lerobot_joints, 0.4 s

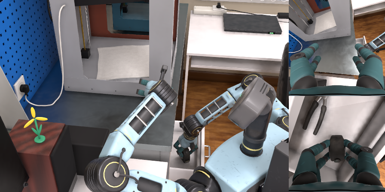R joints 96 32 -126 103 -111 57 6, 485 -149 564, 25 -7 -97, -27 -96 0, 25, tips 19 -20 130, 19 21 131, -19 21 131, -19 -20 131. L joints 150 55 -104 126 -83 58 -59, 443 77 1043, 73 -42 -54, -63 -73 -28, 87, tips 19 51 131, 19 -52 131, -19 -52 131, -19 52 131. Torso joints 449. Camera -367 716 1773, 65 -48 -59, -60 -80 -1
{"right_j1.pos": 95.9, "right_j2.pos": 32.2, "right_j3.pos": -126.1, "right_j4.pos": 103.0, "right_j5.pos": -110.6, "right_j6.pos": 57.0, "right_j7.pos": 5.6, "right_grip.pos": 23, "right_thumb_x.pos": 18.6, "right_thumb_y.pos": -20.5, "right_thumb_z.pos": 130.1, "right_index_x.pos": 18.6, "right_index_y.pos": 20.9, "right_index_z.pos": 130.9, "right_middle_x.pos": -18.6, "right_middle_y.pos": 21.1, "right_middle_z.pos": 130.8, "right_ring_x.pos": -18.6, "right_ring_y.pos": -20.2, "right_ring_z.pos": 130.7, "left_j1.pos": 150.3, "left_j2.pos": 54.9, "left_j3.pos": -103.8, "left_j4.pos": 126.0, "left_j5.pos": -82.5, "left_j6.pos": 57.5, "left_j7.pos": -59.3, "left_grip.pos": 78, "left_thumb_x.pos": 18.6, "left_thumb_y.pos": 51.5, "left_thumb_z.pos": 131.3, "left_index_x.pos": 18.6, "left_index_y.pos": -52.0, "left_index_z.pos": 131.0, "left_middle_x.pos": -18.6, "left_middle_y.pos": -51.8, "left_middle_z.pos": 130.9, "left_ring_x.pos": -18.6, "left_ring_y.pos": 51.8, "left_ring_z.pos": 130.9, "t1.pos": 448.7}

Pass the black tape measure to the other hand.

{"right_j1.pos": 110.3, "right_j2.pos": 44.5, "right_j3.pos": -122.1, "right_j4.pos": 117.0, "right_j5.pos": -101.5, "right_j6.pos": 63.1, "right_j7.pos": -6.6, "right_grip.pos": 9, "right_thumb_x.pos": 18.6, "right_thumb_y.pos": 5.5, "right_thumb_z.pos": 118.3, "right_index_x.pos": 18.6, "right_index_y.pos": -18.0, "right_index_z.pos": 107.9, "right_middle_x.pos": -18.6, "right_middle_y.pos": -18.1, "right_middle_z.pos": 109.0, "right_ring_x.pos": -18.6, "right_ring_y.pos": 17.0, "right_ring_z.pos": 109.1, "left_j1.pos": 150.3, "left_j2.pos": 54.9, "left_j3.pos": -103.8, "left_j4.pos": 126.1, "left_j5.pos": -82.6, "left_j6.pos": 57.5, "left_j7.pos": -59.2, "left_grip.pos": 79, "left_thumb_x.pos": 18.6, "left_thumb_y.pos": 51.7, "left_thumb_z.pos": 131.3, "left_index_x.pos": 18.6, "left_index_y.pos": -51.7, "left_index_z.pos": 130.8, "left_middle_x.pos": -18.6, "left_middle_y.pos": -51.7, "left_middle_z.pos": 130.8, "left_ring_x.pos": -18.6, "left_ring_y.pos": 51.7, "left_ring_z.pos": 130.8, "t1.pos": 449.2}
